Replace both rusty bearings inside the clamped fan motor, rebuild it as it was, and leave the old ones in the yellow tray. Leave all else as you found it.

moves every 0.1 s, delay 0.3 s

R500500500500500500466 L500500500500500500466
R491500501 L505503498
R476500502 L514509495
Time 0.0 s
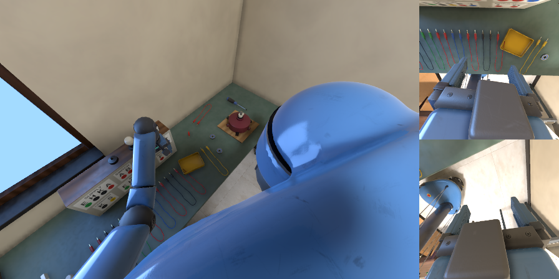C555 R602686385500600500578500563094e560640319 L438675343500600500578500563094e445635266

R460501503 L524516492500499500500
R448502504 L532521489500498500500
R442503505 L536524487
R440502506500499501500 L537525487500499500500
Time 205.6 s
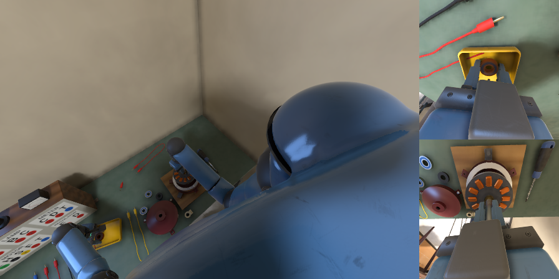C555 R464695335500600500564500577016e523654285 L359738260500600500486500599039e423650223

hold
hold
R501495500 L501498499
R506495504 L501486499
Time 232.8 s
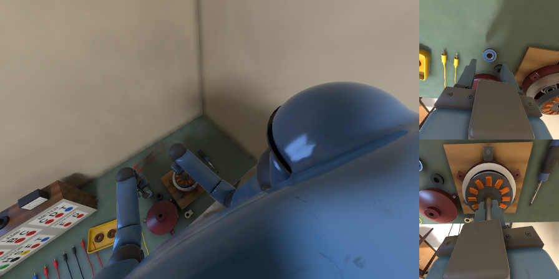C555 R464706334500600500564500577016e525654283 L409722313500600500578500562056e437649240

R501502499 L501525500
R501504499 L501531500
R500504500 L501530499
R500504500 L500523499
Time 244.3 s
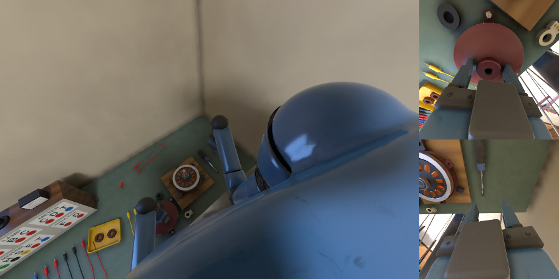C555 R509693363500600500564500577052e530654289 L435729284500600500587500450064e450655207

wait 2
R491507507500501500500 L500497499
R482514515500502500500 L500493499
R474520523500503500500 L499487501
R469525527500504500500 L500481501
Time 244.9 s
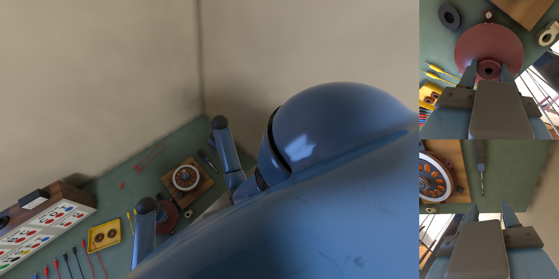C555 R509693363500600500564500577052e530654289 L435728284500600500587500450051e450655207

R466527529501505500500 L501473501
R467526528501504500500 L502468503
R473520522500503501500 L505467509
R481514516500503501500 L508469515
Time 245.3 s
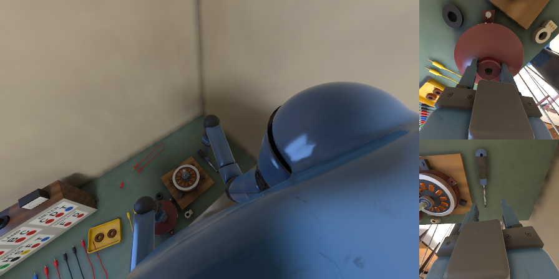C555 R498702372500600499567500574052e525652298 L436723284500600500587500450051e450655206

R490508509 L512471521
L515473526
L516473527
L516473526
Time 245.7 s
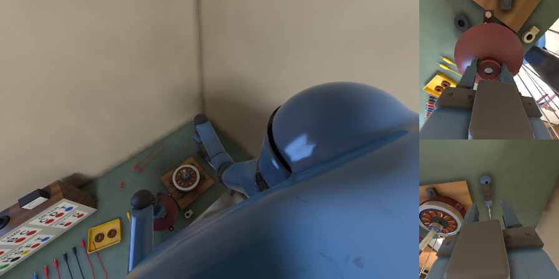C555 R487711382500600499571500570052e519648310 L438710288500600500587500450051e450655209

L516474527
L515474527
L515475527
L516477528
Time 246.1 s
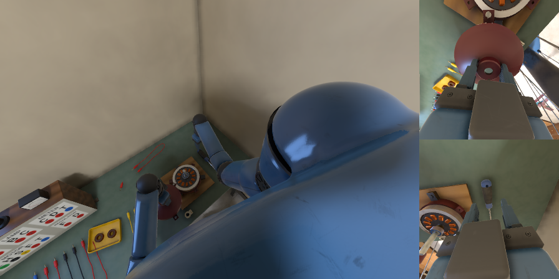C555 R486712383500600500572500570052e518647310 L444698299500600500587500450051e449654220

L516482528
L517486528
L517490529
L517494530
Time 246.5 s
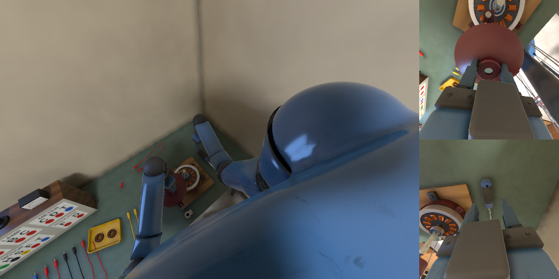C555 R486712383500600500572500570052e518647310 L451688311500600500587500450051e450651234

L517498529
L516501527
L512504521
L508507514
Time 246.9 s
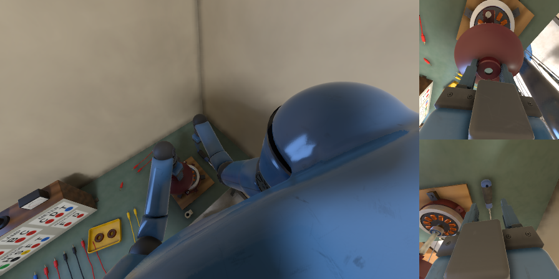C555 R486712383500600500572500570052e518647310 L458684324500600500587500450051e452646248

L505511508
L503513504
L501515501
L500516500
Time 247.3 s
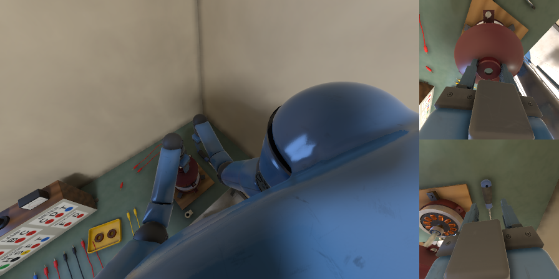C555 R486712383500600500572500570052e518647310 L463686334500600500587500450051e455642255

L500517500
L500517500
L500518499
L500518499
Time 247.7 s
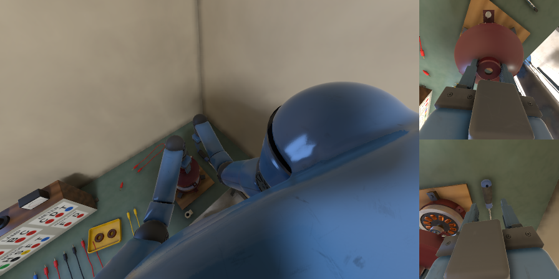C555 R486712383500600500572500570052e518647310 L464693335500600500587500450051e455642256

L500517499
L500517500
L500517500
L500516500
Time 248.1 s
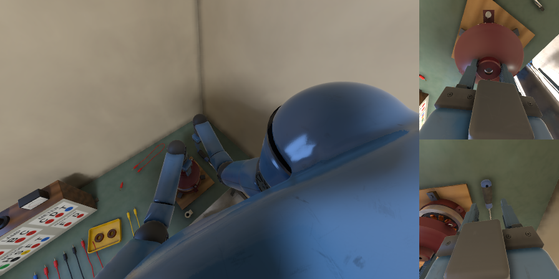C555 R486712383500600500572500570052e518647310 L464702335500600500587500450051e455642256

L500516500
L500513500
L500507500
hold
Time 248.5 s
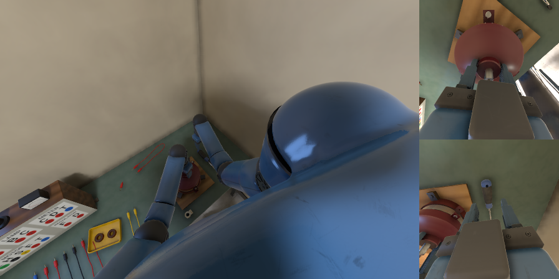C555 R486712383500600500572500570052e518647310 L464710335500600500587500450051e455642256

hold
hold
hold
L501498499
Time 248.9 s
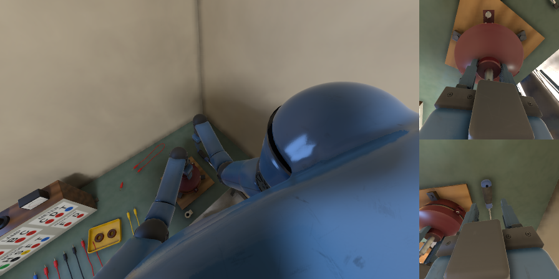C555 R486712383500600500572500570052e518647310 L464714335500600500587500450051e455641257

hold
L500499498
hold
L500499499
hold
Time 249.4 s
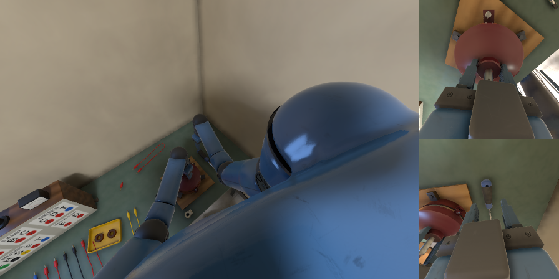C555 R486712383500600500572500570052e518647310 L464714335500600500587500450051e455641257

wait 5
L500500498
L500502498
L500503499
L500503499
hold
L501500499
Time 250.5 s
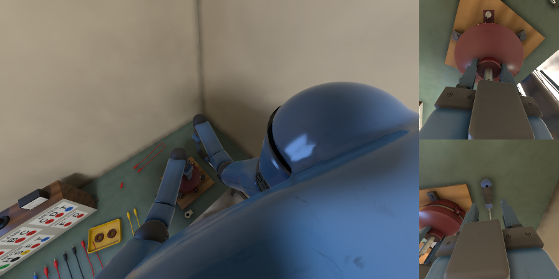C555 R486712383500600500572500570052e518647310 L464715335500600501587500450051e455642256

L501498499499501500500
hold
hold
hold
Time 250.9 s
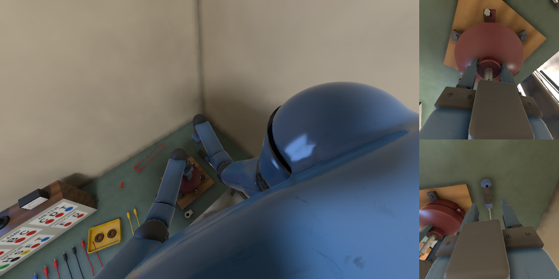C555 R486712383500600500572500570052e518647310 L464716335500600500587500450051e455641257

hold
hold
hold
hold
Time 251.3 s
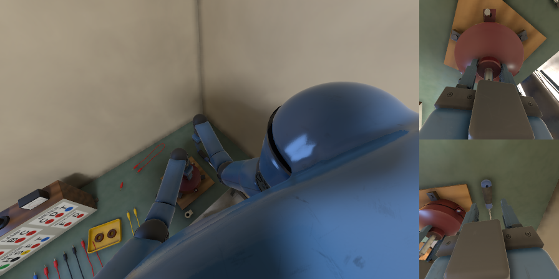C555 R486712383500600500572500570052e518647310 L464716335500600500587500450051e455641257

hold
hold
hold
hold
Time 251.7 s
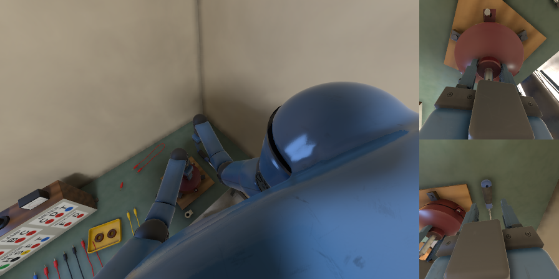C555 R486712383500600500572500570052e518647310 L464716335500600500587500450051e455641257

hold
hold
hold
hold
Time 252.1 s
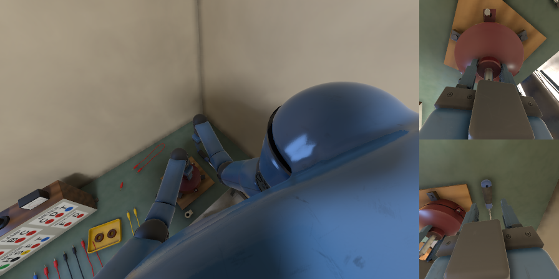C555 R486712383500600500572500570052e518647310 L464716335500600500587500450051e455641257

hold
hold
hold
hold
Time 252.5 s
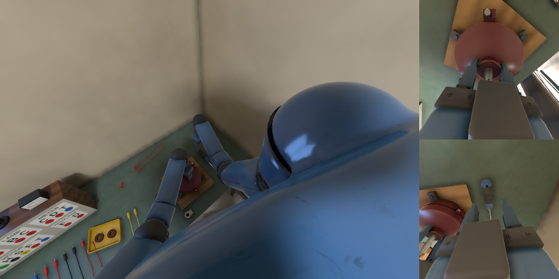C555 R486712383500600500572500570052e518647310 L464716335500600500587500450051e455641257

L500497499
L500496499
L501496499
hold
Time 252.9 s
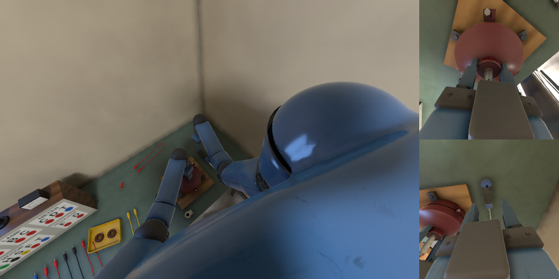C555 R486712383500600500572500570052e518647310 L464716335500600500587500450051e455641257

hold
hold
hold
hold
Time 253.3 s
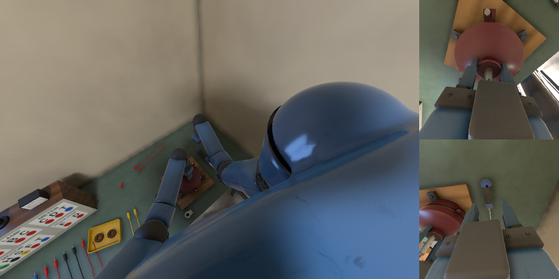C555 R486712383500600500572500570052e518647310 L464716335500600500587501450051e455641256

hold
hold
hold
hold
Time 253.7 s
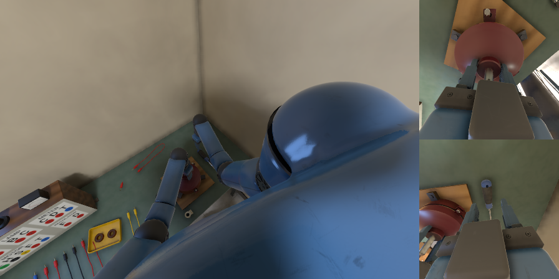C555 R486712383500600500572500570052e518647310 L464715335500600500587500450051e455641256

hold
L501497499
L501495499
L501495499
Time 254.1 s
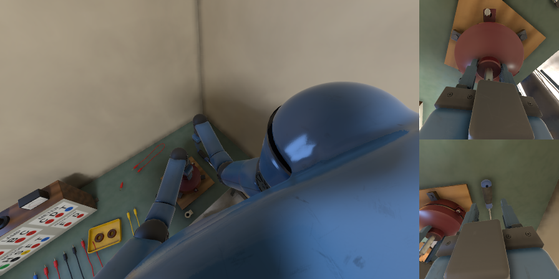C555 R486712383500600500572500570052e518647310 L464715335500600500586500450051e455641257

L501496499
hold
hold
hold
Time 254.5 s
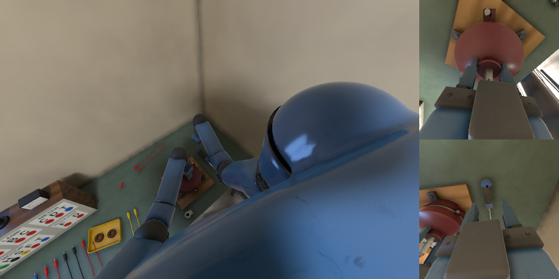C555 R486712383500600500572500570052e518647310 L464714335500600500586500450051e455641256

hold
hold
hold
hold
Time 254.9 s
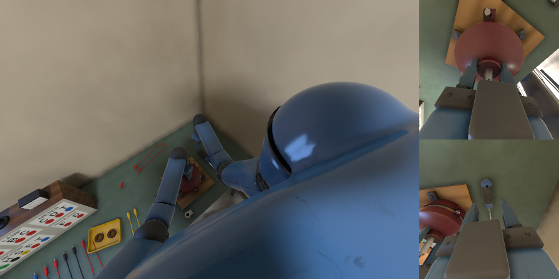C555 R486712383500600500572500570052e518647310 L464714335500600500586500450051e455642256

hold
hold
hold
hold
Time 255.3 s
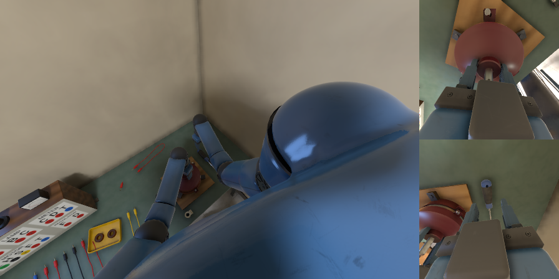C555 R486712383500600500572500570052e518647310 L464714335500600500586500450051e455642256

hold
hold
hold
hold
